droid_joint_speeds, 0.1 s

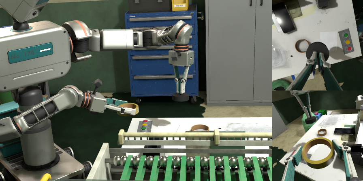R joints 58 8 -67 98 -141 48 -10, 529 237 186, 24 89 -38, 97 -26 0, 90. L joints 81 65 -60 87 134 -130 -6, 570 505 204, 3 -9 -100, -96 -29 0, 5. Torso joints 239. Camera 1857 -650 837, -77 54 -34, 60 80 -7

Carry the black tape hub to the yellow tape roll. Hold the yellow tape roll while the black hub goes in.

[0.00, 0.00, 0.00, 0.00, 0.00, 0.00, 0.00, 0.43, 0.19, -0.13, -0.04, 0.28, 0.35, 0.02, 0.24, 1.00, 0.000]
